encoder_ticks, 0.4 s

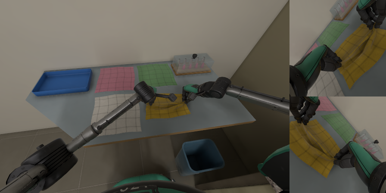R joints 31 74 -51 113 48 -42 33, 465 -295 43, 1 0 -100, 97 24 1, 1, tips 14 37 126, 20 52 126, 4 53 127, -13 48 122, -28 49 109. L joints 40 5 -59 91 9 -75 42, 476 -108 45, 2 -1 -100, -94 35 -2, 0, tips 14 -40 125, 22 -51 126, 4 -51 126, -12 -47 122, -28 -49 110. Torso joints 306. Base. Head -9 46. Camera 107 -12 539, 64 -10 -76, -15 -99 1
2405,2892,1471,3331,2595,1568,2419,1,14,37,126,20,52,126,4,53,127,-13,48,122,-28,49,109,2500,2108,1375,3082,2150,1190,2525,0,14,-40,125,22,-51,126,4,-51,126,-12,-47,122,-28,-49,110,306,0,0,2048,1950,2570

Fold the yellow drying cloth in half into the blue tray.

2423,2913,1487,3356,2630,1543,2410,0,17,61,117,20,39,121,5,45,123,-13,47,122,-28,49,109,2514,2104,1389,3109,2163,1150,2516,0,17,-60,117,20,-38,121,5,-46,123,-12,-47,122,-28,-49,110,306,0,0,2048,1949,2570
